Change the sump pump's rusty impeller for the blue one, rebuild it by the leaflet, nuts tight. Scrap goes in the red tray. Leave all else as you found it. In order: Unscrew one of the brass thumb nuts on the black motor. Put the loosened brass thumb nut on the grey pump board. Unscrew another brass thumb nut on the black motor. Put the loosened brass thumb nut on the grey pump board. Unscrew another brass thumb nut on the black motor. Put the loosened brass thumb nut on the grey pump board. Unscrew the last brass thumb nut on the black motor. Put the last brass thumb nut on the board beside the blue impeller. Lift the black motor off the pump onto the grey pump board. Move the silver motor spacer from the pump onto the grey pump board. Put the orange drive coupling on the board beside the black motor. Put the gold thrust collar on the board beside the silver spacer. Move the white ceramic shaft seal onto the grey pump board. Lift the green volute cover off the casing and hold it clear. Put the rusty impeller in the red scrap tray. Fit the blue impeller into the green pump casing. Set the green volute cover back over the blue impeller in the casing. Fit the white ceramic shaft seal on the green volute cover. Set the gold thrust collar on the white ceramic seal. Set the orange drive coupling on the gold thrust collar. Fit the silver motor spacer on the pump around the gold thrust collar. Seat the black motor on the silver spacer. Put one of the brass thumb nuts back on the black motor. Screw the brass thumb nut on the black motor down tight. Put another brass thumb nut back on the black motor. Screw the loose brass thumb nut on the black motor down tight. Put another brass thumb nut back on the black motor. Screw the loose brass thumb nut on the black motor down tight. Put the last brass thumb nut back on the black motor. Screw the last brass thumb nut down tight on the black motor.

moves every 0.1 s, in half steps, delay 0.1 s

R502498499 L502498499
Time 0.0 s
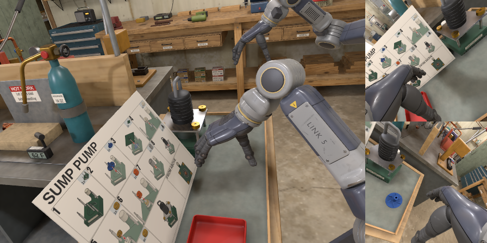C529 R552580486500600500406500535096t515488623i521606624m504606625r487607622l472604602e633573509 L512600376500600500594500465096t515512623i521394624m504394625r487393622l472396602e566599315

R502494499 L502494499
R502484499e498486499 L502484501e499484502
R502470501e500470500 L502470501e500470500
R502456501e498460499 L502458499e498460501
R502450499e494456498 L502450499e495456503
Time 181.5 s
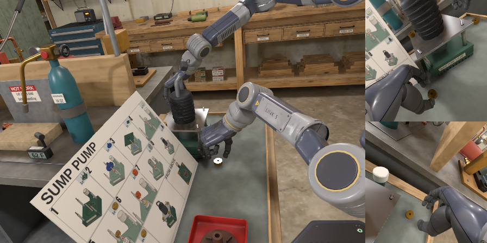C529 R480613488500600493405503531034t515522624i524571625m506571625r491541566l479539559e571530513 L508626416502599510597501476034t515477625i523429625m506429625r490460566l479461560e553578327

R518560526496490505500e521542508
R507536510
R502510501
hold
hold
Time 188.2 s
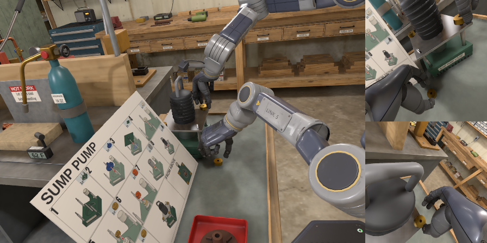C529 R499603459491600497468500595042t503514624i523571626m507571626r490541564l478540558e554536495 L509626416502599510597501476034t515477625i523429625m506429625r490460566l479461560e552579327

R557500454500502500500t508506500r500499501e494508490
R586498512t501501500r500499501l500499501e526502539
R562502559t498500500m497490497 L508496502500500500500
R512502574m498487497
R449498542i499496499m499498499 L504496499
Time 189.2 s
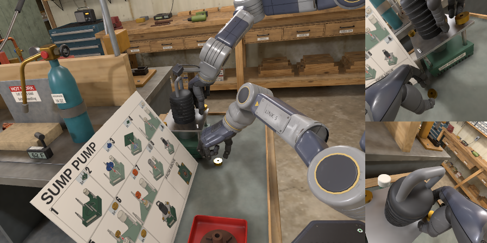C529 R498604452491600497468500595034t515521624i523571625m506571625r490540566l478539559e552537492 L508626415503599510597500477034t515477625i523429625m506429625r490460566l479461560e552579327

R564500560m497490498e542494558
R512502574t498500500m498487498e536484548
R447498541m500497500e503492505
R416500487m500501500e464498457
R447500437
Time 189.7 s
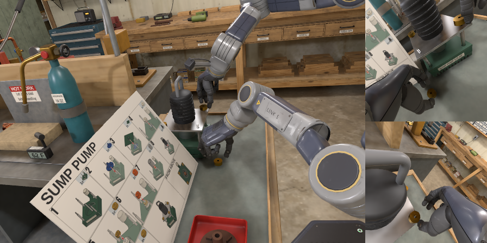C529 R504603463491600497468500595035t509520624i523571625m506569625r490540566l478539559e559536501 L509625416502599510597500476034t515477625i523429625m506429625r490460566l479461560e552579327

R496498420t518509501m500501500
R558500456t507505500
R587496514t501501500e526500539
R564500562m498490498e542494558
R512500574m498488497e538492548
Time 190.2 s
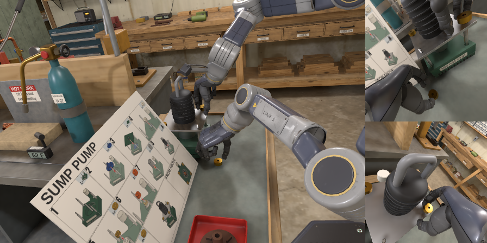C529 R505603453489599498468499595041t517523624i526578626m508581627r490540566l478539559e555537496 L507626415503599510597500476034t515477625i523429625m506429625r490460566l479461560e552579327

R447498539t499500500m499498499e501494502
R416500487m500501500e464498457
R447500437e455506439
R496498420t517509501m500501501e463508446
R558500456t506505500e496508493
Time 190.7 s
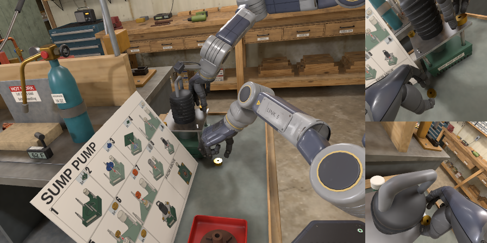C529 R498603457491600497468500595038t511518624i523571625m506571625r490540566l478539559e554536495 L509626415502599510597500476034t515477625i523429625m506429625r490460566l479461560e552578327

R585496514t501501500e526502539
R564502562t499500500m497490498e542496558
R512502574m498487497e538494548
R447496539m500497499e503492505
R416500487m500501500e464496457
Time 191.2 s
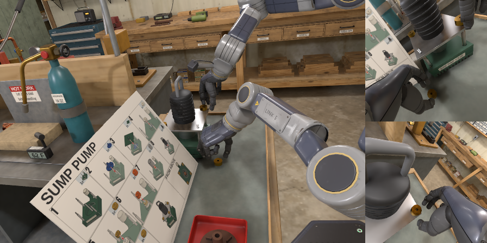C529 R507603461490599497468500595033t516523624i524572625m506570625r490540566l478539559e559536502 L509625416502599510597500476034t515477625i523429625m506429625r490460566l479461560e552579327

R447500439
R496498420t517509501
R558500456
R586496512t501501500e526502539
R562500559t499500500m498490498e540490557
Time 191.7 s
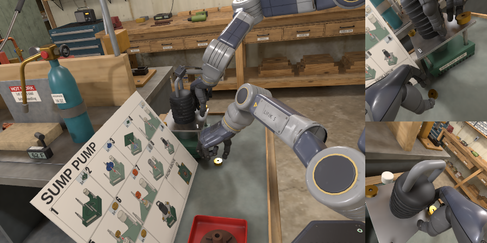C529 R501603451489599497468499595038t516522624i523571625m508581627r490540566l478539559e553537493 L507626415503599510597500477034t515477625i523429625m506429625r490460566l479461560e552578327

R512500574m499488497e538486550
R449498542t499500500m500497499e503492505
R416502487m500501500e468502460
R447500437e455506439
R496498420t517510501e463508446
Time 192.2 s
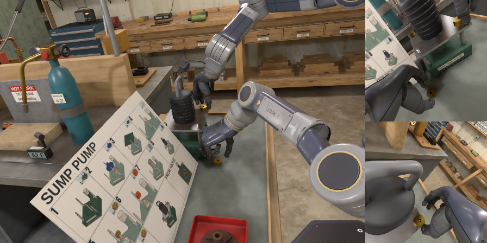C529 R500604461492600496468501595042t500514623i523571625m506570625r490540566l478539559e556536498 L509625416502599510597500476034t515477625i523429625m506429625r490460566l479461560e552579327

R558500456t506505500e496508493
R586496512t501501500e527506537
R562500559t499500500m497490498e543496560
R512502576m498487498e540494551
R449498542m500497500e503494505
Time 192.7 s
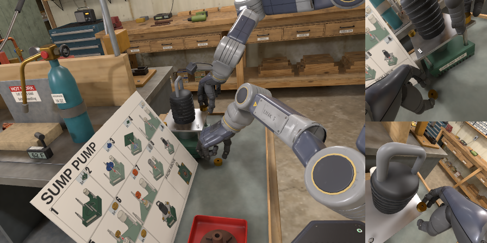C529 R508604459490599497468500595034t516523624i524573626m506572625r490540566l478539559e559536502 L508626416502599510597500476034t515477625i523429625m506429625r490460566l479461560e552579327

R416500487m500501500e464498457
R445500437e455506439
R494498417t519507502m500501500e463508446
R556502456t509506500e494508490
R586498512t502501500e527508537
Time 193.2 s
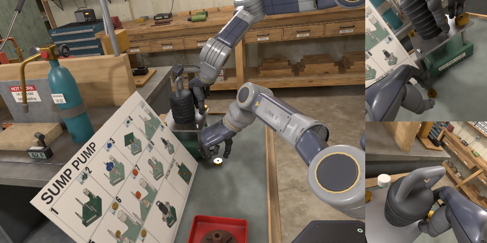C529 R498604452491600497468500595035t514521624i523571625m506571625r490540566l478539559e552536492 L508626415503599510597500477034t515477625i523429625m506429625r490460566l479461560e552579327

R564500560t499500500m498491498e542498558
R527502582m497484497e541488553
R498496558m499496499e526490532
R494500521m499500500e508500508
Rm500502501
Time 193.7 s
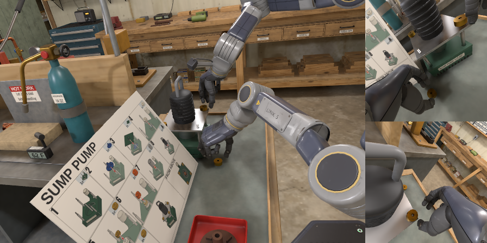C529 R508604464490599497468500595032t515523624i523571625m506569625r490540566l478539559e561535504 L509625416502599510597500476034t515477625i523429625m506429625r490460566l479461560e552579327

hold
hold
hold
hold
R504498501
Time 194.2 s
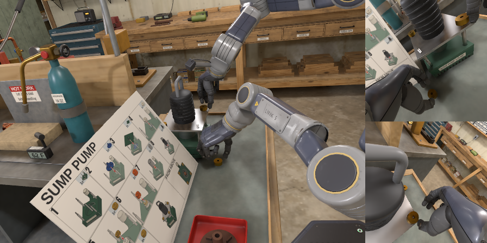C529 R507604464490599497468500595033t515523624i523571625m506571626r490540566l478539559e561535504 L508626415502599510597500476034t515477625i523429625m506429625r490460566l479461560e552578327

hold
R502498499
hold
hold
R459498484
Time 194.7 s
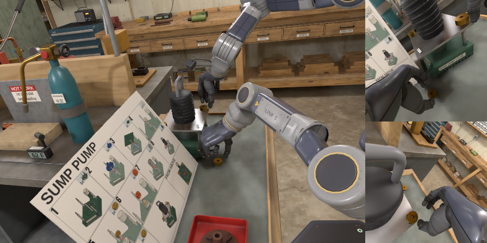C529 R507604464490599497469500595033t515523624i523571625m506571626r490540566l478539559e561535504 L508626415502599510597500476034t515477625i523429625m506429625r490460566l479461560e552578327

R422498466
R450498434e452502436
R495498413
R550500454t515505501
R583500507t503501500
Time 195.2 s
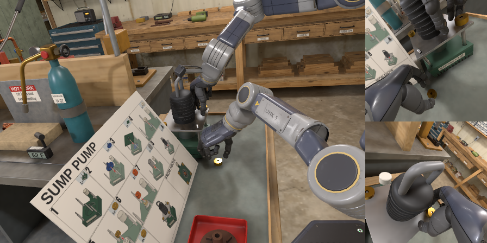C529 R500604451490599498468499595037t514522624i523571625m507578627r490540566l478539559e552536492 L508626415503599510597500477034t515477625i523429625m506429625r490460566l479461560e552579327

R569500536m497488497e533496547
R536502543499500496500t498500500i497495499m497484496
R489496518500486500500i497491499m499496499
R462498493500474500500t499504500i499495500m500497501
R468502489501480498500i500495500m501497501
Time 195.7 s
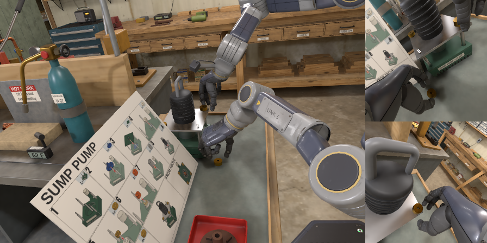C529 R507603457490599496461500592032t515523624i523570625m506569625r490540566l478539559e558536501 L509625416502599510597500476034t515477625i523429625m506429625r490460566l479461560e552579327

R487502494t500504500i501500500m501496500
Rt500505500m500495500
R504496499t500505500i500503500m500499500
Rt500505500m500500499
Rt500500499i500499500m500498499
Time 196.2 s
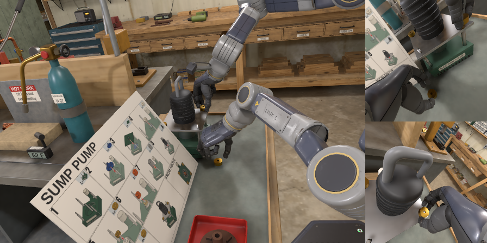C529 R503604456491600496456500590024t515529625i524570625m506566626r490540566l478539559e557535500 L508626416502599510597500476034t515477625i523429625m506429625r490460566l479461560e552579327

Rt500507498i499495499m500493498r500500499l501500499
R500500500500502500500t501512496i499493498m500491497r500500497l501500497
R502498499499516502500
R502498499499530502500t501513496r500500497l501500497e484510477
R501498498500538500500t502515495i499495499m499490496r500500497
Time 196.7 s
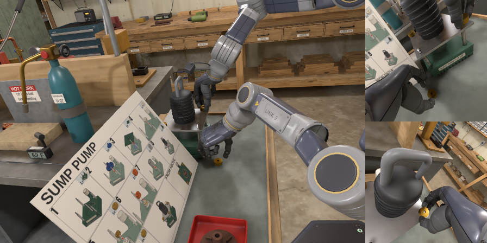C529 R503604456490599496463500593020t515531624i523566624m507565625r490540563l479539557e557536499 L508626416502599510597500476034t515477625i523429625m506429625r490460566l479461560e552579327

R502498499500538500500t503518494i499494499m499489496r500500497l500500498
R502498499500538500500t505520493i499492498m499487495r500500497l500500498
R504498499500538500500t507523492i499491498m499485494r500500497l500501498e482508470
R504498499500538500500t508525490i499490497m499484493r500501497l500501498
R501498498500536500500m499486494l500501498
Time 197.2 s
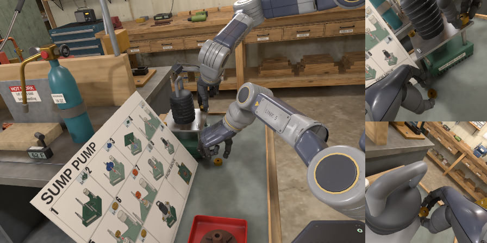C529 R503604456490599500498500600017t511532623i524566625m506564625r490540559l479540553e552539492 L508626415502599510597500476034t515477625i523429625m506429625r490460566l479461560e552579327

R500498500500522500500t509524491
R502498501t511524491i497489497r499501499l500501499
R502498501500502500500
hold
Rt513524490r500501499
hold
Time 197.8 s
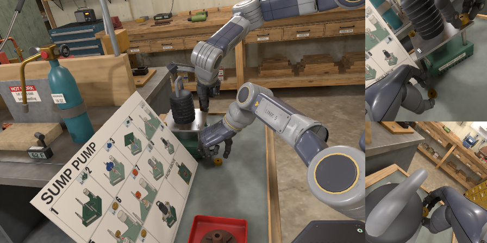C529 R503604456490600501511500599016t510533623i524565625m505564625r490542556l478541551e551541489 L508626415502599510597500476034t515477625i523429625m506429625r490460566l479461560e552579327

hold
Rt514524490i497488496r500501499l500501500
R499498502
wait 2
Rt512519493i498491497m500490496 L502514499t500498500
Rt504507498i499497499m500497499 L504528499t500499500i500501500m500501500
Rt500499500i500501500m500501500 L504528499
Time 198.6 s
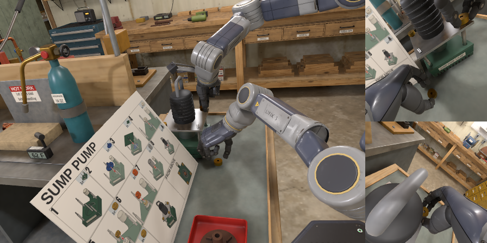C529 R503604456490600501511500599017t510532623i524566625m505563625r490543556l478542551e551541489 L508628415502599510597500476033t515476625i523429625m506429625r490460566l479461560e553580327

Rt500498500i500502500m500502500 L504522501t500495500i500504500m500503500
R500500500t501498500i500504500m500503500 L502514501t500494500i500505500m500504500
R500496500t502497500i500504500m500504500 Lt500494500i500505500m500504500
R499478502500494500500t504493500i500504500m500505500r500498504l501498503 L502500499t500495500i500505500m500504500
R496460505500486500500t505493501i500501501m501504500r500499504l500499503e499462510 Lt500500499i500501500m500504500
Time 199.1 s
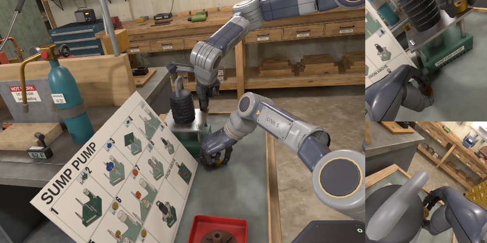C529 R503604457490599501512500599025t510528623i524570625m505567625r490543556l478542551e551541489 L509632415502599510597500476023t515471625i524434626m506433625r490460566l479461560e555581327

R493462510500476500500t503496501r500498507l500499504e505446520 Lt500498499i500501499m501500500
R487474515500468500500t502499501l500499502e511456526 Lt500492498i500504499m500501499r500500499l500500499
R482488518500464500500r500500503l500500502e515472527 L502500501t501486497i499506499m500503499r500500497l500500497
R479496521500464500500r500500502l500500502e516484525 Lt501488497m499504498l501500497
R479502523499464502500r500500502e519490528 Li499506498m500505498r500500497e494494500
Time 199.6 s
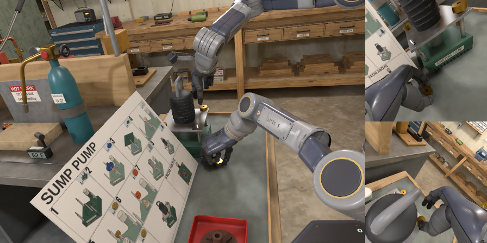C529 R499596460490600498484500599033t515522624i524571626m506571625r490540564l478540556e554530496 L509632415502599510597500476020t515469624i524435626m506434625r490460564l478461558e555581327

R479506521499464502500r500500502l500500502 L500496500i499507498r500500497l501499498
R479508521500464500500 L500494500t502489497r500500497l501499498
R479512521500464500500l501499502e523508527 L502490499r500500497l500500498
R479512521499464502500 L502472499500494500500r500500497l500500498
R480512519499464502500 L502456501500484500500l500500498
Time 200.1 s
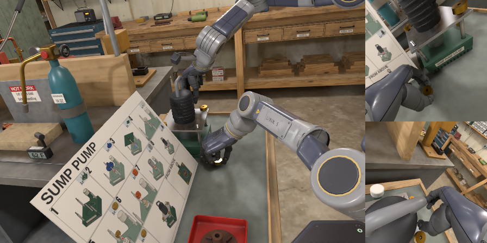C529 R493599466491599495454500589033t515522624i524571626m506571625r490540566l478540559e559529503 L509631415502599510597500476020t515469624i524435626m507434625r490460560l479460554e554580327

R482514520499464502500 L501450502500474500500r500499498l500499498
R482516520500464500500 L499448502500468500500
R482516518500466500500e522502519 L497448503500466500500t502486496i499508498m499506498r500499498l500499499e478486540
R482518518499466502500e522502519 L496448505500464500500r499499499l500499499e475480543
R483520516499464502500e520506516 L495450505500464500500r499499499e474482547
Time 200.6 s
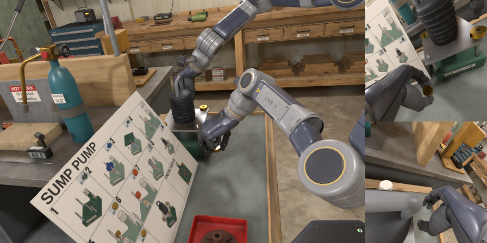C529 R487603471493599492427500568033t515522624i524571626m506571625r490540566l479539559e566531509 L508618416500599511600500501019t515469624i524435626m506434625r490459557l479459552e550579334

R483520516498464499500e517508513 L496450507500464500500r500499499
R483520516498464499500e514508510 L495448509499464502500
R485520517499464502500 L493450509498464501500
R485520515499464502500 L488454513498466499500
R485520515500464500500 L484458518500466500500
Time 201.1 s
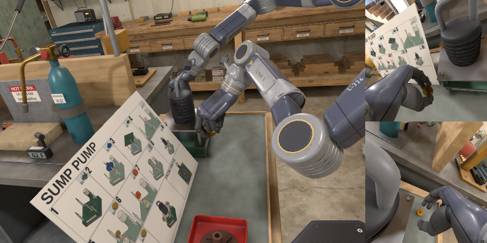C529 R482609476496599489408501539033t515522624i524571626m506571625r490540566l479539559e571532513 L506604418496599510594501535019t515469624i524435626m506435625r490458556l478458551e544574348

R485522515500464500500 L478474525500464500500
R486522513499464502500e499512498 L470490533500464500500
R486524513499464502500 L467498536500464500500
R488524511502464501500 L472502534502468501500
R489526509502464501500 L484502518501480502500
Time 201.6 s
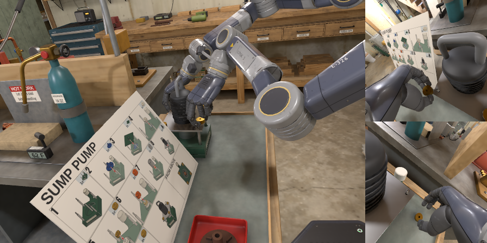C529 R477617481500599488400501502033t515522624i524571626m506571625r490540566l479539559e572538513 L498599428493600507574500567019t515469624i524435626m506435625r490458556l478458551e541564370

R492528506499464502500
R496532501499466502500
R498534499502470501500
R502522499502482501500
R502506499
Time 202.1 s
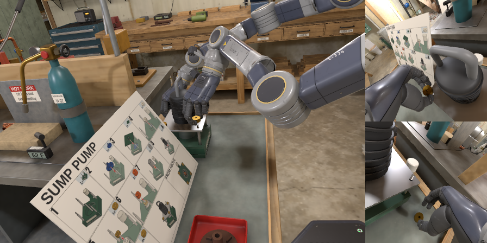C529 R475625482503599488403500475033t515522624i524571626m506571625r490540566l479539559e572551509 L496599429492599507570500571019t515469624i524435626m506435625r490458556l478458551e541564371

hold
hold
hold
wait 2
R503496497 Li498509497r499499500
L503498497
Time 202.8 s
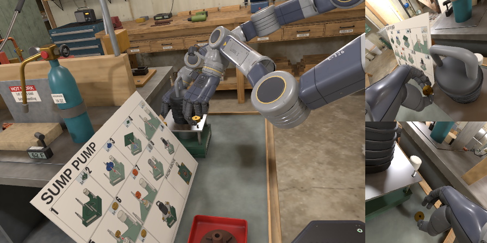C529 R475626483503599489404500472033t515522624i524571626m506571625r490540566l479539559e572552509 L496599429492599507570501571019t515469624i524435626m506435625r490458556l478458551e541564371

R503498497
L501498496
hold
L501500498
L502506499
L504510499
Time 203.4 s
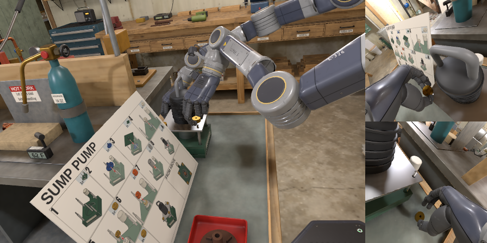C529 R475626482503599489404500472033t515522624i524571626m506571625r490540566l479539559e572552509 L496599429492599507570501571019t515469624i524436625m506435625r490457556l478458551e541564371

L502512499
L502512499
L502510499
L502508499t501493498i499504499m500503499
L502504499t500499500i500501500m500500501
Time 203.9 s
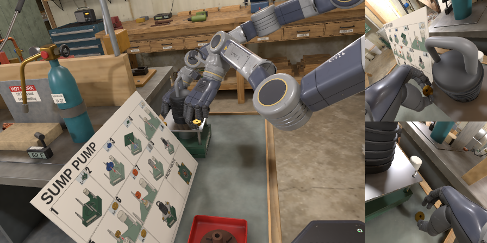C529 R475626482503599489404500472033t515522624i524571626m506571625r490540566l479539559e572552509 L496603429492599507570501571019t515469624i524436625m506435625r490457556l478458551e542565371

L503502497t500501500i500499500m500498500
Lt500502500i500497500m500497500
Lt500503500i500496500m500496500
L501498498t500507500i500495500m500495500r500501502l500501501
L492498506t500505500m500498500r500501504l501503503
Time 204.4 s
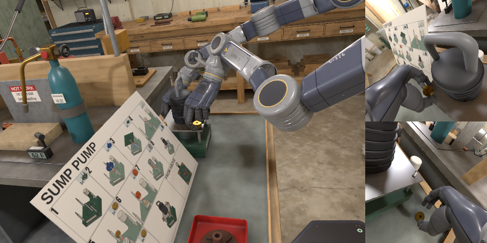C529 R475626482503599489404500472033t515522624i524571626m506571625r490540566l479539559e572552509 L497604429492599507570501571026t515472625i524432626m506432625r490457556l478458551e542566371

L476496518l501502505
L466496511r500501506
L462498487m501500500l500500502
L489498457r500501504l500500502e488506461
L538498432m500499500r500500502e494532432
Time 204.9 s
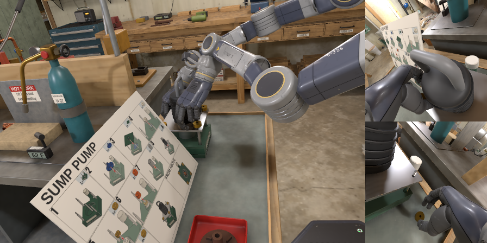C529 R475626483503599488404500472033t515522624i524571626m506571625r490540566l479539559e572552509 L489603430492599507570501571033t515477625i524429626m506429625r490459564l478461556e540563371

L571500456r500500502l501500502
L584500505t487496499
L548498549t486490498l500500502
L483498574t496497499l500500501
L436500548501502498500t499500500
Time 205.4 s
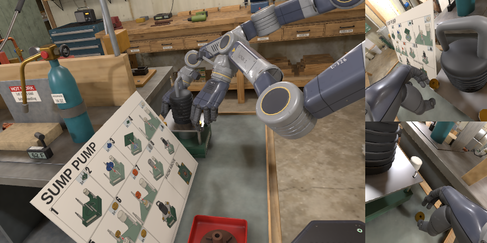C529 R476625482503599489404500472033t515522624i524571626m506571625r490540566l479539559e572552509 L502603428492599507570501572036t516477624i523425626m506429625r490460566l479461559e543567370

L425500493i501511499
L462500443i500503500m501506499e482506447
L524498422
L568498451i500499500m500501500
L582498503t491494500
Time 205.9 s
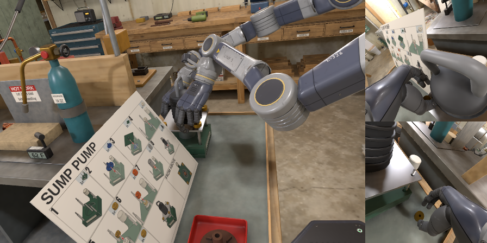C529 R475626483504599488404500472033t515522624i524571626m506571625r490540566l479539559e572552509 L492604426492599508571500571039t527483625i524429626m506429625r490460566l478461559e541565367

L544498552t492491499m500499500
L478500577t498498500
L436500550
L427500494i500510499e484474498
L463500442i500503500m501507499e482506445
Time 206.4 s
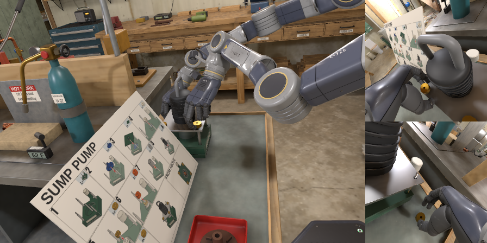C529 R475626482503599489404500472033t515522624i524571626m506571625r490540566l479539559e571552508 L495603433492599507570501572037t514477624i524427626m506423626r490460566l478461559e543563376

L523498419m500502500e494538419
L568498451i500499500e508540448
L582500504t491494499m500499500
L544498552t491491499
L479500575t497498500
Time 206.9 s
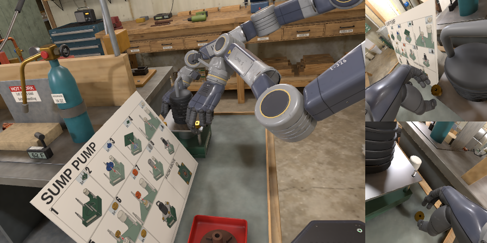C529 R475625482503599489404500472033t515522624i524571626m506571625r490540566l479539559e572552509 L501604425492599508570500571035t517479625i524429625m506429625r490460566l478461559e542568366

L436500550t499500500
L427500494i501510499
L462500443i500503500m500506499
L523496419e494536419
L568498451i500499500e505536445
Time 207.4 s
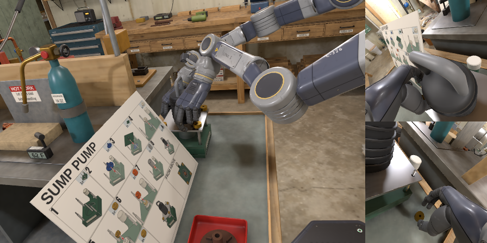C529 R475626483504599488404500472033t515522624i524571626m506571625r490540566l479539559e572552509 L490604429493600507570500571034t515478624i524429625m506428625r490460566l479461559e541564372

L582500504t491494500m500499500
L544498552t491491499m500499500
L479500575t497497499
L434500548t499500500
L427500494t501501500i500510499
